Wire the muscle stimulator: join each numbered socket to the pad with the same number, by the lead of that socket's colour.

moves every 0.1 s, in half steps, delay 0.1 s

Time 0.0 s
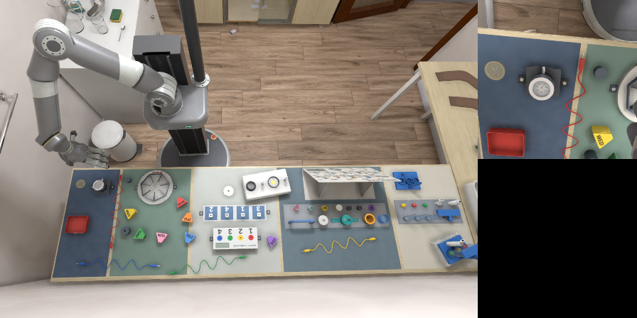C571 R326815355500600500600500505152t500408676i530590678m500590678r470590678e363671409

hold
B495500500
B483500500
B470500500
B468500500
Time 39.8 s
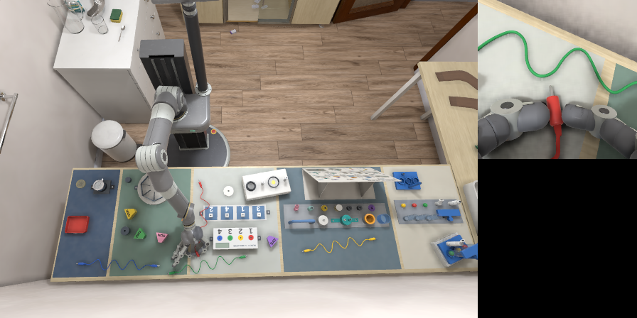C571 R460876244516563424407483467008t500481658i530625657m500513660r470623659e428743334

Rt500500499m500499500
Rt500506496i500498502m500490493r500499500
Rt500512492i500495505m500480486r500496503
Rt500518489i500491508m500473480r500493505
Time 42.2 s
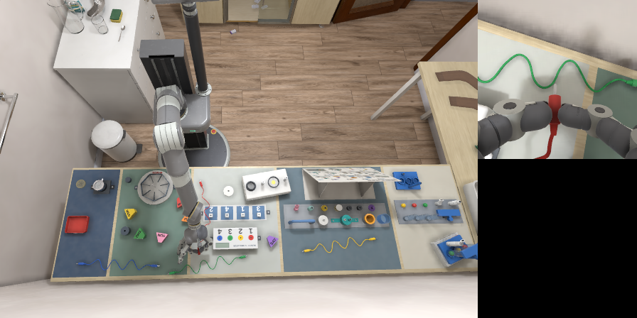C571 R464855248502576435403485480005t500483659i530595676m500511661r470595676e455721350

R517480514513514502500t500519487m500472479
R521480512513514502500
R521480512514514500500
R521480512516514501500e597530546
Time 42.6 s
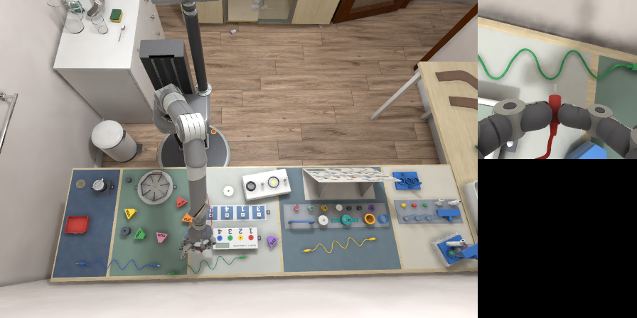C571 R468851251495582443402486489005t500483659i530595676m500511661r470595676e476723360

R521480515516516501500e580532539
R525480520522520501500e574538534
R530478523524524500500e562540526
R533478523526526498500
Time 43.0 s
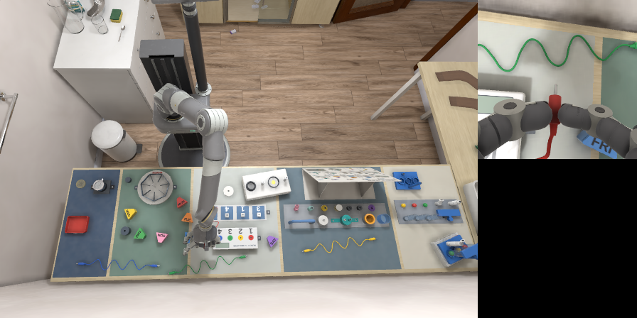C571 R473846255489589456401488500005t500483659i530595676m500511661r470595676e492730368

R532482525527528497500
R530484523528526495500
R532488525529526493500
R530490523527526492500
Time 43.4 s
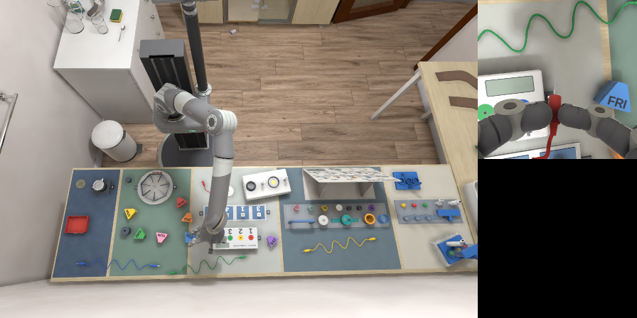C571 R481842261485596477402489518005t500483659i530595676m500511661r470595676e495736367

R530492523527524490500
R530492523528524488500
R530494523526526487500
R530496523525526486500
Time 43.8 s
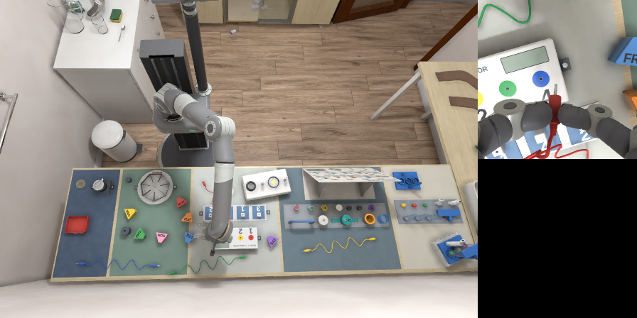C571 R488840267490599499407491534005t500483659i530595676m500511661r470595676e492739361

R529498525525524486500
R529498525526524484500
R530500526524526483500
R530500526523526482500
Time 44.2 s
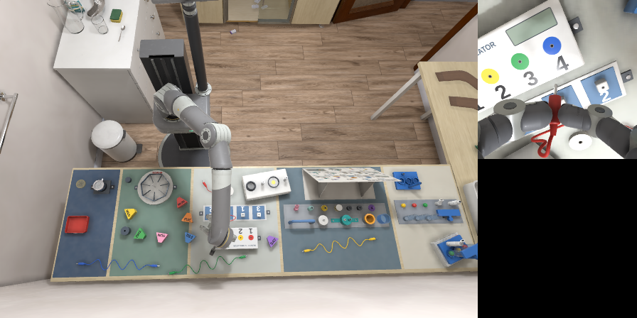C571 R495839273502598517414493550005t500483659i530595676m500511661r470595676e487742355

R531502529521524481500
R533504530522524479500
R533508530520524478500
R534510531519524477500
